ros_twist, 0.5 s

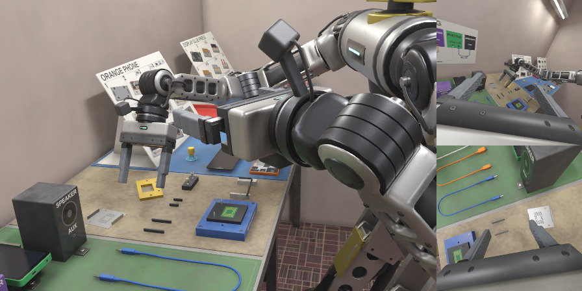R 531 -21 97, 16 47 -87, 94 -34 -1, 81. L 334 289 333, 55 -83 -7, -83 -56 5, 110. Base. Camera 316 776 466, 6 -94 -35, -100 -4 -5

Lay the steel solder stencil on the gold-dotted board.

right_twist: {linear: {x: 0.171, y: -0.016, z: -0.073}, angular: {x: 0.03, y: -0.01, z: -0.09}}
right_gripper: {position: 0.081}
left_twist: {linear: {x: 0.000, y: 0.000, z: 0.000}, angular: {x: 0.00, y: 0.00, z: 0.00}}
left_gripper: {position: 0.110}
cmd_vel: {linear: {x: 0.000, y: 0.000}, angular: {z: 0.000}}
